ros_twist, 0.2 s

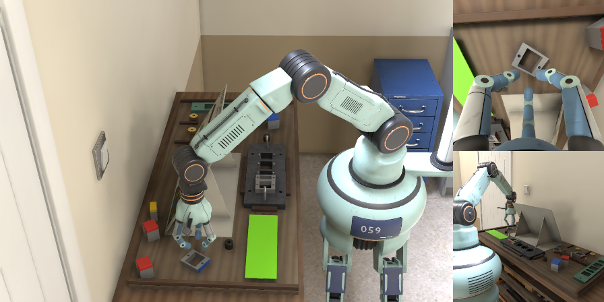R 274 -508 77, 0 1 -100, -54 -84 0, 32, tips 0 -25 146, 20 12 147, -21 12 147. Base. Camera 1439 -302 1165, -82 -8 -56, -8 100 -3

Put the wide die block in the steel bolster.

twist: {linear: {x: 0.021, y: -0.084, z: -0.059}, angular: {x: -0.04, y: 0.01, z: -0.06}}
gripper: {position: 0.032}
thumb: {thumb_x: 0.000, thumb_y: 0.000, thumb_z: 0.000}
index: {index_x: 0.000, index_y: 0.000, index_z: 0.000}
middle: {middle_x: 0.000, middle_y: 0.000, middle_z: 0.000}
cmd_vel: {linear: {x: 0.000, y: 0.000}, angular: {z: 0.00}}
